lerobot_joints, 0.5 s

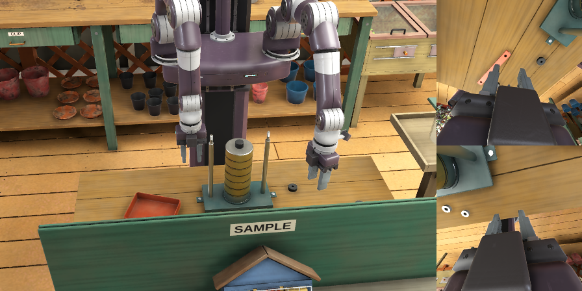R joints -12 10 79 89 7 2 5, 290 -139 84, 0 0 -100, 1 -100 0, 40. L joints 5 49 17 83 2 30 -78, 508 225 147, 0 -1 -100, -95 -32 0, 42. Torso joints 829. Base. Camera 1605 -217 1168, -78 10 -62, 11 99 2
{"right_j1.pos": -12.1, "right_j2.pos": 10.0, "right_j3.pos": 79.0, "right_j4.pos": 88.7, "right_j5.pos": 6.7, "right_j6.pos": 2.1, "right_j7.pos": 5.1, "right_grip.pos": 42, "left_j1.pos": 5.0, "left_j2.pos": 49.4, "left_j3.pos": 17.0, "left_j4.pos": 83.2, "left_j5.pos": 1.7, "left_j6.pos": 30.1, "left_j7.pos": -77.8, "left_grip.pos": 44, "t1.pos": 829.3, "forward.pos": 0.0, "left.pos": 0.0, "turn_left.pos": 0.0}

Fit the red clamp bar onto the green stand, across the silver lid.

{"right_j1.pos": -12.1, "right_j2.pos": 10.0, "right_j3.pos": 78.9, "right_j4.pos": 88.7, "right_j5.pos": 6.6, "right_j6.pos": 2.1, "right_j7.pos": 5.1, "right_grip.pos": 42, "left_j1.pos": 13.0, "left_j2.pos": 62.7, "left_j3.pos": 15.0, "left_j4.pos": 70.7, "left_j5.pos": 0.3, "left_j6.pos": 31.2, "left_j7.pos": -106.8, "left_grip.pos": 44, "t1.pos": 829.3, "forward.pos": 0.0, "left.pos": 0.0, "turn_left.pos": 0.0}
